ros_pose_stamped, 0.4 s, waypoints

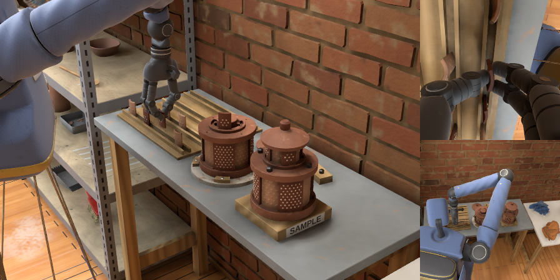R 493 78 96, -6 -2 -100, -91 -42 7, 0, tips 0 -11 176, 15 11 178, -15 10 178. Base. Camera 332 -1576 826, 16 88 -45, 98 -20 -3
pose: {position: {x: 0.4927, y: 0.0778, z: 0.0957}, orientation: {x: 0.841, y: -0.540, z: -0.020, w: 0.027}}
gripper: {position: 0.0000}
thumb: {thumb_x: 0.0000, thumb_y: -0.0108, thumb_z: 0.1763}
index: {index_x: 0.0152, index_y: 0.0108, index_z: 0.1781}
middle: {middle_x: -0.0152, middle_y: 0.0104, middle_z: 0.1779}
base: {forward: 0.0000, left: 0.0000, turn_left: 0.000}

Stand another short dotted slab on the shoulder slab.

pose: {position: {x: 0.5285, y: 0.0334, z: 0.1695}, orientation: {x: 0.935, y: -0.352, z: -0.028, w: 0.029}}
thumb: {thumb_x: 0.0000, thumb_y: 0.0006, thumb_z: 0.1711}
index: {index_x: 0.0152, index_y: 0.0020, index_z: 0.1749}
middle: {middle_x: -0.0152, middle_y: 0.0023, middle_z: 0.1748}
